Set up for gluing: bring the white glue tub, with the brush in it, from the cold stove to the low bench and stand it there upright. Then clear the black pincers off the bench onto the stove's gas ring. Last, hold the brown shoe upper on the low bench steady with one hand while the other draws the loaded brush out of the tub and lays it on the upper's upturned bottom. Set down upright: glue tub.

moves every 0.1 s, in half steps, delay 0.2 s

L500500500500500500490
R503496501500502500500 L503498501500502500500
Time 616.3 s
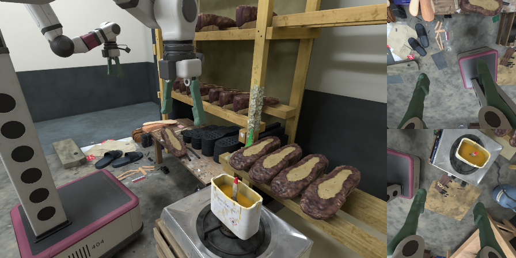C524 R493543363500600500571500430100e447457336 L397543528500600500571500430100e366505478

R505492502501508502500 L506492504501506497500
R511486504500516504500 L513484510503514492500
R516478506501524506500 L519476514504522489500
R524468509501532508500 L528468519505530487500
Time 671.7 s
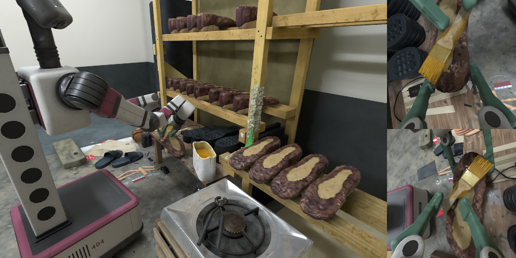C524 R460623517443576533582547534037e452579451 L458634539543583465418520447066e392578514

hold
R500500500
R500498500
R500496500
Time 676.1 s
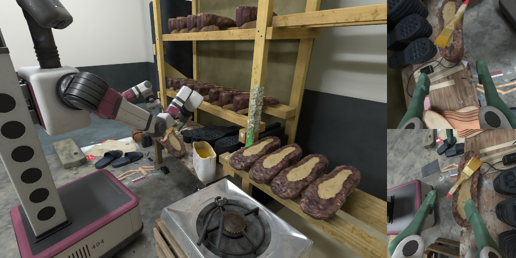C524 R470608505443576532581547534060e461581442 L448617551543583465418521447098e384576523

hold
hold
hold
hold
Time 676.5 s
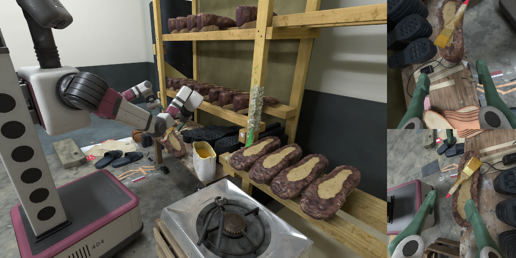C524 R470608505443576532581547534060e461581442 L448617551543583465418521447098e384576523

hold
hold
hold
hold
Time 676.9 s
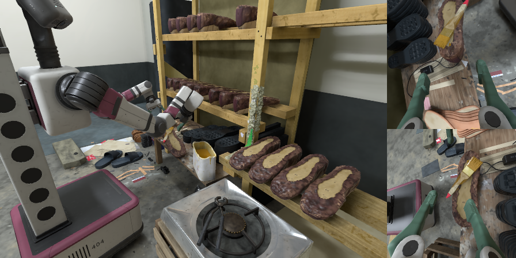C524 R470608505443576532581547534060e461581442 L448617551543583465418521447098e384576523

hold
hold
hold
hold
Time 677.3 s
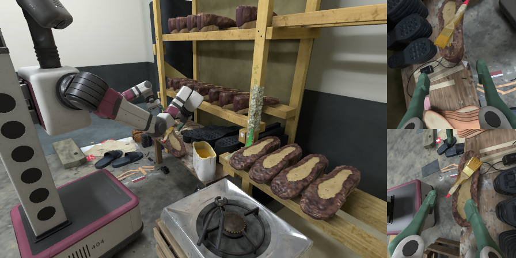C524 R470608505443576532581547534060e461581442 L448617551543583465418521447098e384576523

done
